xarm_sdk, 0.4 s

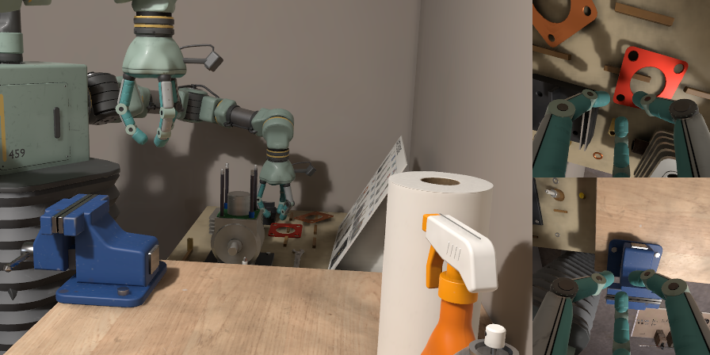R 481 -57 349, 0 0 -100, 11 -99 0, 22, tips 0 -19 146, 16 10 147, -16 10 146. L 262 631 48, -6 11 -99, 95 -29 -9, 33, tips 0 24 147, 21 -12 147, -21 -12 147. Base. Camera 1175 -776 494, -55 81 -21, 83 56 3
right.set_servo_cartesian([480.7, -56.7, 349.1, 180.0, -0.1, 6.0])
right.set_gripper_position(131)
right.move_thumb(0.0, -18.8, 146.4)
right.move_index(16.2, 9.6, 146.9)
right.move_middle(-16.5, 9.8, 146.2)
left.set_servo_cartesian([262.5, 631.0, 47.8, -175.1, -4.9, 72.4])
left.set_gripper_position(195)
left.move_thumb(0.0, 24.3, 146.7)
left.move_index(21.3, -12.1, 146.5)
left.move_middle(-20.9, -11.9, 146.8)
base.move(0.0, 0.0, 0.0)

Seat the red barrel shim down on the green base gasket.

right.set_servo_cartesian([480.8, -56.7, 349.1, 180.0, -0.1, 6.0])
right.set_gripper_position(132)
right.move_thumb(0.0, -18.9, 146.4)
right.move_index(15.7, 9.6, 147.0)
right.move_middle(-16.6, 9.9, 146.2)
left.set_servo_cartesian([261.2, 630.5, 25.1, -175.1, -4.9, 72.4])
left.set_gripper_position(196)
left.move_thumb(0.0, 24.7, 146.7)
left.move_index(21.2, -12.2, 147.0)
left.move_middle(-21.4, -12.2, 147.0)
